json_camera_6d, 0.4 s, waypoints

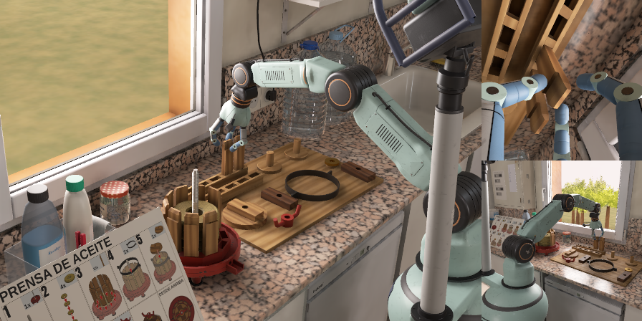R -43 -55 2131, -27 76 60, -70 -58 42, 40, tips 0 -28 146, 24 14 146, -24 14 146. Base. Camera 1060, 4 -89 -45
{"arm": {"position": [-0.043, -0.055, 2.131], "rotation": [-0.666, 0.300, -0.683, -0.695, -0.581, 0.423], "gripper": 0.040, "thumb": [0.000, -0.028, 0.146], "index": [0.024, 0.014, 0.146], "middle": [-0.024, 0.014, 0.146]}, "base": [0.000, 0.000, 0.000]}

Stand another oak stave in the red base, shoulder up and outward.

{"arm": {"position": [-0.043, -0.055, 2.131], "rotation": [-0.666, 0.300, -0.683, -0.695, -0.581, 0.423], "gripper": 0.030, "thumb": [0.000, -0.022, 0.146], "index": [0.019, 0.011, 0.146], "middle": [-0.019, 0.011, 0.147]}, "base": [0.000, 0.000, 0.000]}
